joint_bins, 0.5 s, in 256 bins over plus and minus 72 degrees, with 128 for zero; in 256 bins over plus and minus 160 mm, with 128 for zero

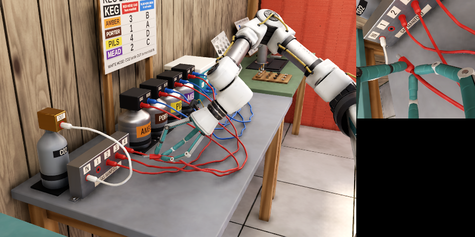R joints 144 30 -117 118 -113 55 84, 661 2 113, 70 20 -68, -66 -18 -73, 13, tips 0 -23 200, 7 0 195, -9 0 196. Torso joints 157. Base. Camera 403 973 643, 20 -91 -37, -98 -21 0

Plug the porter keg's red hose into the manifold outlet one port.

116 100 128 96 129 150 152 17 128 128 128 128 128 128 128 128 128 128 128 128 128
